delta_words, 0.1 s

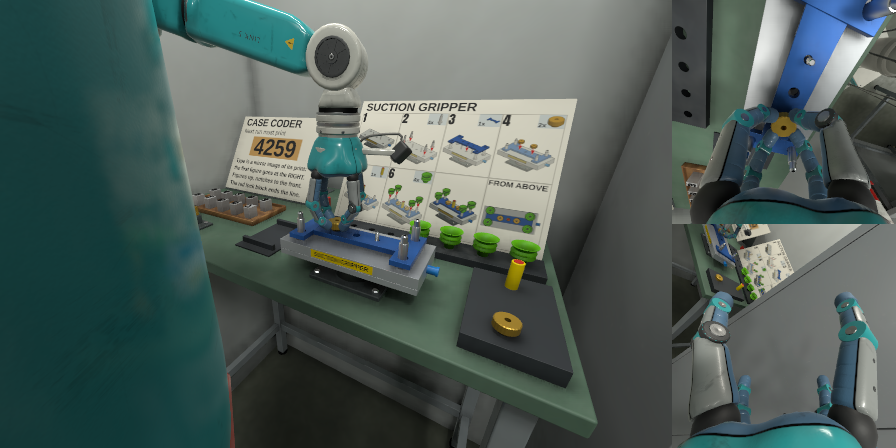R 425 -48 -132, -13 17 98, 97 -20 16, 126, tips 0 -73 123, 72 0 123, 0 72 123, -72 0 123. L 2 162 388, -1 100 0, 57 0 -82, 20, tips 0 17 123, 17 0 123, 0 -17 122, -17 0 122. Base. Head 59 23. Camera 252, 0 40 92, 100 0 0

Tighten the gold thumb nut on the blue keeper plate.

R right 0 L up 1 tipnear 1 cw 27 close 15t500485492i481500490m500518491r518500490 B500500500
